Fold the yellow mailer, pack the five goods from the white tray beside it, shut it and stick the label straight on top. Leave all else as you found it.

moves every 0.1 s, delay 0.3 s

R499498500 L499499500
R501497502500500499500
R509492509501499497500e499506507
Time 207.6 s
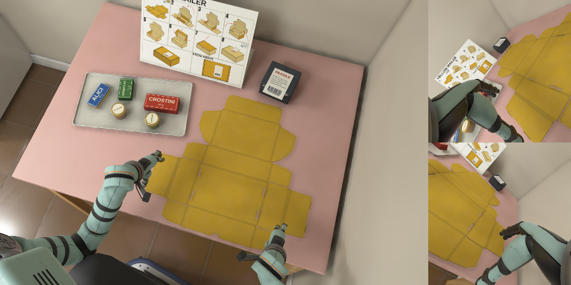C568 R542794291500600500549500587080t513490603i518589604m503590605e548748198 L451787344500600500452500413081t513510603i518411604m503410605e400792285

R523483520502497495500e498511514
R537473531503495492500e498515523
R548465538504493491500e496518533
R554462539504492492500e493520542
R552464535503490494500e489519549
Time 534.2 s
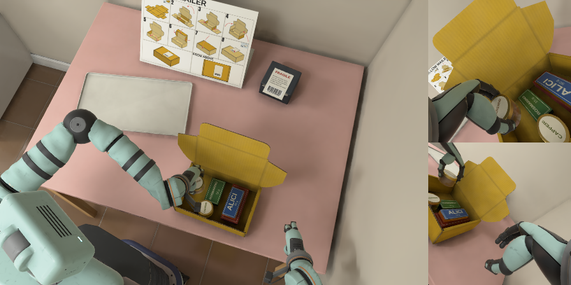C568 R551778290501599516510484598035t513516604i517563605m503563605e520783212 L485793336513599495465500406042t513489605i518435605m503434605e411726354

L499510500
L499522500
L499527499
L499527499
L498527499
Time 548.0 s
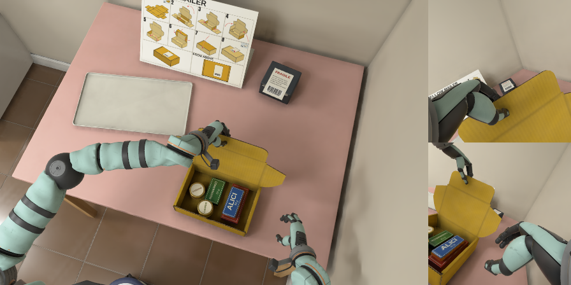C568 R546773297466589529535483592036t513515604i517564605m503563605e528778207 L506755356542591505466521408000t513467604i518456605m503457605e406724323

L493501483516501494500
L492503481516500494500
L491505479516499494500
L491508477516500495500
L491510478517500495500t499491497i499509497m501505498
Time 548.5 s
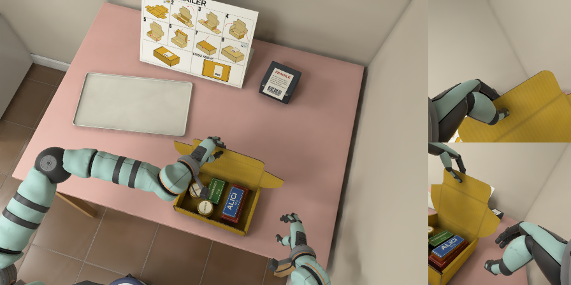C568 R546773297466589529535483592036t513515604i517564605m503563605e528778207 L503754348552579531470552420000t513467603i518455605m503457605e399724326

L494512487517499494500e506518499
L498514497516499494500e507518498
L502515507516500494500
L505518516516500494500t500492497m500505497
L507520520515499495500e507530496
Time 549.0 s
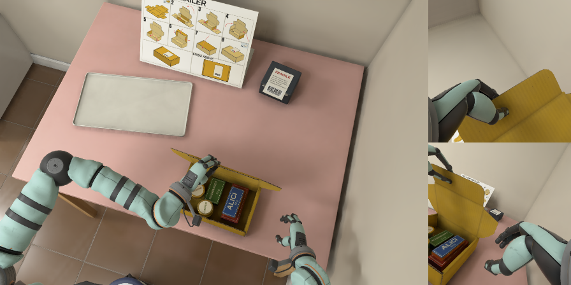C568 R546773297466589530535483592036t513515604i517564605m503563605e528778207 L500757338560559553478577440000t514465603i517453605m504456606e399732327

L507520522513499496500e506533495
L507521522512500496500e505531494
L507520521511500496500e507529492
L506520518510499497500e509528490
L505519516509499497500t501492497i500509496e509527488
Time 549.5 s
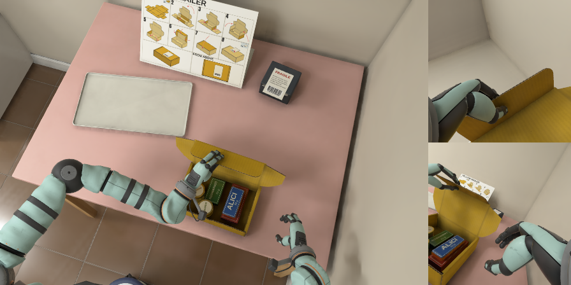C568 R546773297466589529535483592036t513515604i517564605m503563605e528778207 L503763346566535567487592464000t514463602i517452606m503452607e402744326

L504519513507500497500e509525487
L502518510506500498500t502490496i500507497e509520488
L501512505e506512492
L500506502
hold
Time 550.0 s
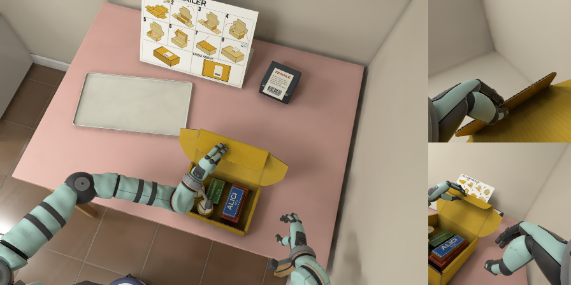C568 R546773297466589530535483592036t513515604i517564605m503563605e528778207 L506772355568518571493598481001t513465603i517454605m503451607e406757321

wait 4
Lt503490496m500512495
hold
hold
L498502499
L496497492497499501500
L493491484495499502500t504489496m502513495
L491488480494500503500
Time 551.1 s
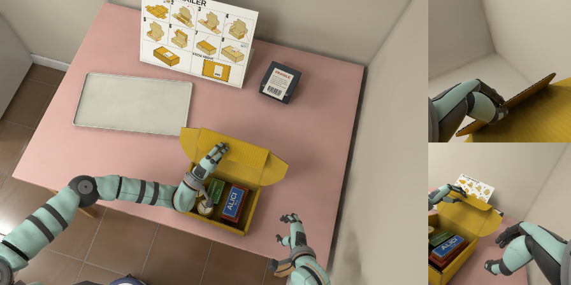C568 R546773297466589530535483592036t513515604i517564605m503563605e528778207 L507773356568516572494598483001t513465603i517453606m502449608e407760320

L491488479494500503500
L492490479494499502500e494496504
L492491478494499502500e495497503
L491492478494500502500t503488495i500506498e495499503
L492492480495500502500
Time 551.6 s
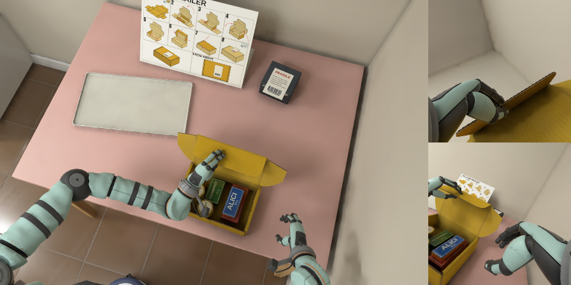C568 R546773297466589530535483592036t513515604i517564605m503563605e528778207 L503768348567523570491597477000t514465603i517453605m504451607e402758324

L495495488
L498498496499499501500
hold
hold
hold
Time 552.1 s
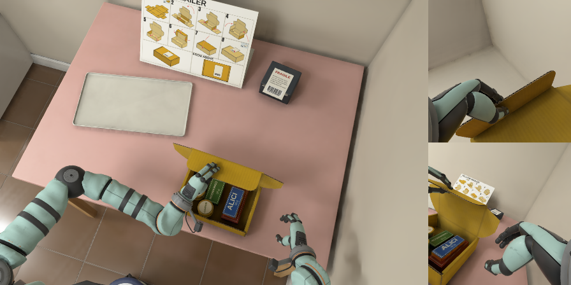C568 R546773297466589529535483592036t513515604i517564605m503563605e528778207 L499764337566531568488594469000t514465603i518454605m504453607e399757326

R502497508501502504500 Lt502494498i499503499m500505498
R505496517501505509500 Lt500501500i500501500m500501500
R507495523502507512500 Li500499500m500499500
R509494526502508512500 Lt500502500i500498500m500499500
R509494528502509513500 Lt500502500i500498500m500498500
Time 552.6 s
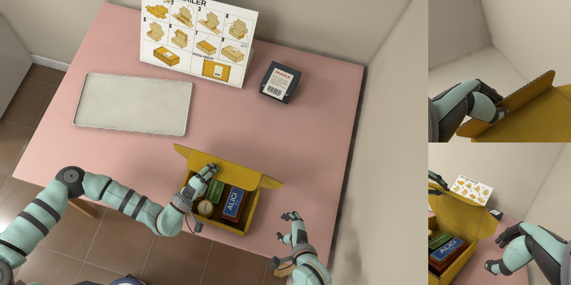C568 R547773300463588531537484591036t513515604i517564605m503563605e528778208 L499764337566531568488594468000t514465603i518453606m504452607e399757325

R509494528502509513500 L497498498t500503500i500497500m500498499
R509493528503509513500 L491495491t500509501i500492500m500490498
R508493527503509513500 L483491485t499515501i500488500m500489497
R506494523502508512500 L479490481499500499500t499514501i500488500m499487499e489503504
R505495519501507509500 L477490482497500499500m499493499
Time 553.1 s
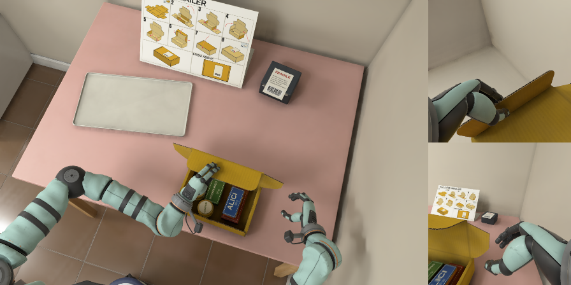C568 R553770315447575540554493584036t513515604i517564605m503563605e526772221 L499764336566532568488594468007t514469604i518450606m504449607e399757325

R502496511501505505500 L476491490492500499500m499497500
L475495498487500498500t500502500
L477498505484500497500e480505505
R499499499 L479499509483500497500
L480500510483500497500
